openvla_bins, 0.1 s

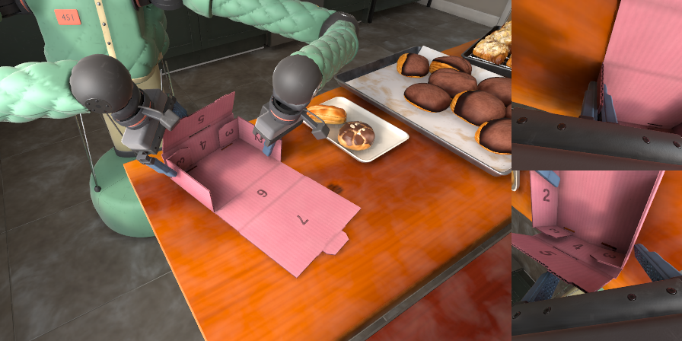R -159 -52 696, 37 39 85, -21 92 -33, 110. L 32 -50 781, -21 55 81, -70 50 -51, 2. Base. Camera 1270, -1 -73 -68

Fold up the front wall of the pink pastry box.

128 128 128 128 128 128 255 128 128 128 128 128 128 1 128 128 128
